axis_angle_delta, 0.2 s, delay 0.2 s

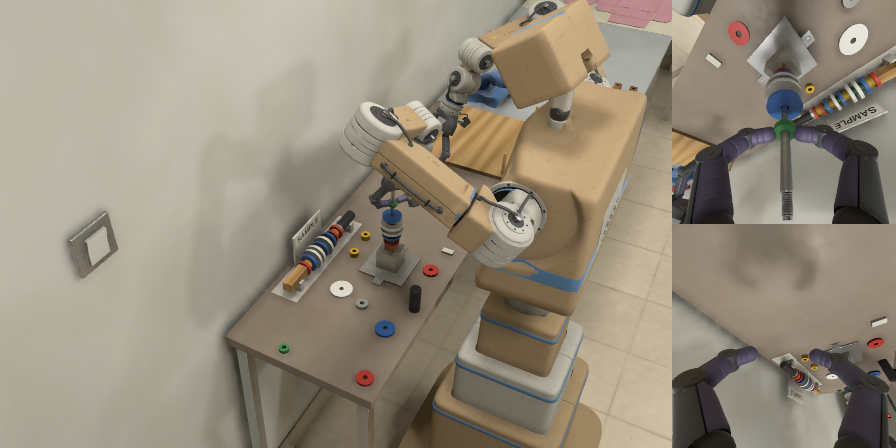R 400 -266 142, 24 35 -90, -82 57 0, 56, tips 0 -37 135, 0 36 136. L 361 23 199, 28 -23 -93, 64 77 0, 17, tips 0 18 129, 0 -16 129. Base. Camera -217 1265 1275, 39 -66 -64, -87 -49 -2

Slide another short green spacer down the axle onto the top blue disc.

right position: 0.0 -0.1 0.0; gripper: 5.6; thumb: 0.0 0.0 -0.1; index: 0.0 0.0 -0.1
left position: 0.0 -0.1 -3.1; rotation: -0.64 -0.76 -0.08 2.4; gripper: 0.2; thumb: 0.0 -0.5 -0.3; index: 0.0 0.9 -0.4
base: 0.0 0.0 0.0
